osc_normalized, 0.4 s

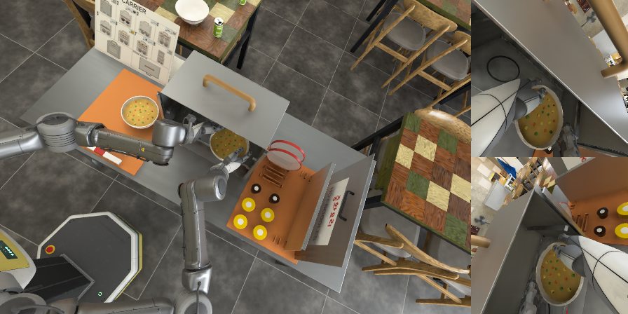R 785 -294 269, 63 72 -29, 51 -66 -55, 40, tips 30 105 101, 29 155 105, 5 166 109, -19 157 105. L 788 -289 268, 29 -91 -29, -73 -41 55, 40, tips 30 -104 101, 29 -155 104, 5 -165 110, -19 -156 105. Base. Camera 445 -420 1077, 36 8 -93, 60 -78 17

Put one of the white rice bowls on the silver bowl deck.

[0.171, 0.029, -0.082, 0.000, 0.000, 0.000, 0.24, 0.000, 0.000, 0.000, 0.000, 0.000, 0.000, 0.003, 0.015, -0.013, 0.000, 0.000, 0.000, 0.177, 0.038, -0.085, 0.000, 0.000, 0.000, 0.25, 0.000, 0.000, 0.000, 0.000, 0.000, 0.000, 0.000, 0.000, 0.000, -0.003, -0.001, -0.006, 0.000, 0.000, 0.000]
